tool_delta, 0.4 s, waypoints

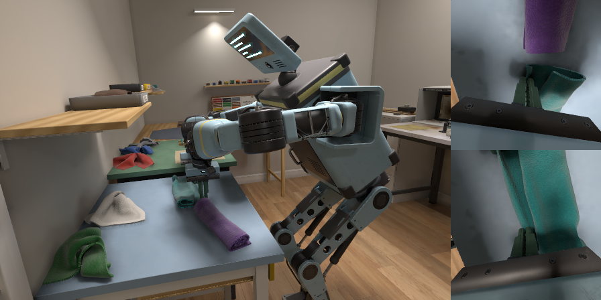R -139 385 1004, 3 97 -22, -98 -1 -20, 3. L -96 385 852, -3 99 11, -98 -1 -19, 4. Base. Camera 1162, -1 25 97, 100 5 0

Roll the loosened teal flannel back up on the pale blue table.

R499504502500500500501 L500503502501500500499 B500500500
